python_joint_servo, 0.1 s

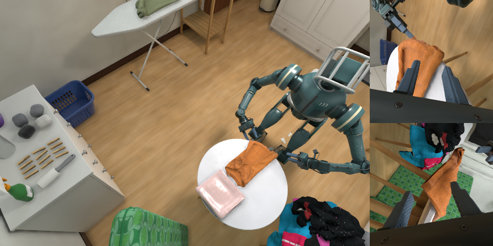R joints -10 33 -12 103 107 -52 -33, 382 -122 688, 35 92 -21, -49 36 79, 63. L joints 19 53 -24 121 93 -73 43, 368 140 796, 3 -74 -67, -2 67 -74, 38. Torso joints 261. Base. Camera 1215 -14 2134, -34 -33 -88, -73 68 2
right.servo_j([-0.177, 0.567, -0.212, 1.805, 1.876, -0.905, -0.574])
right.gripper.move(0.063)
left.servo_j([0.334, 0.924, -0.425, 2.119, 1.630, -1.270, 0.748])
left.gripper.move(0.038)
torso.move(0.261)
base.move(0.000, 0.000, 0.000)

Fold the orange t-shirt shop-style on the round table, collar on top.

right.servo_j([-0.139, 0.532, -0.261, 1.786, 1.830, -0.877, -0.553])
